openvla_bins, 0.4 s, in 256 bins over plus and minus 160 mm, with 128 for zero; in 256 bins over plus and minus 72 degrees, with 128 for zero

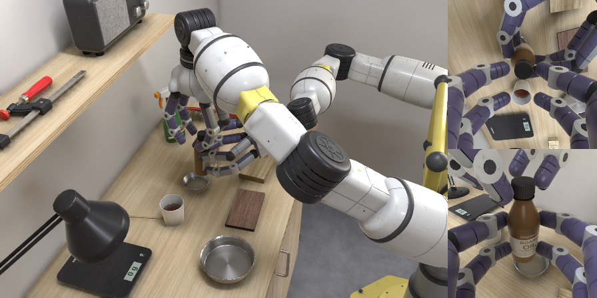R -59 24 1391, -92 40 -5, -29 -58 76, 41, tips 29 -31 233, 29 35 233, -29 35 233, -29 -31 233. L -81 -37 1315, -3 80 59, 85 33 -41, 41, tips 30 34 234, 29 -33 234, -29 -34 234, -29 34 234. Camera 1017, -4 -78 -62

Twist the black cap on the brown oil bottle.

128 128 128 128 128 128 34 128 128 128 128 128 128 128 128 128 128 128 128 129 128 128 128 128 128 53 128 128 128 128 128 128 128 128 128 128 128 128
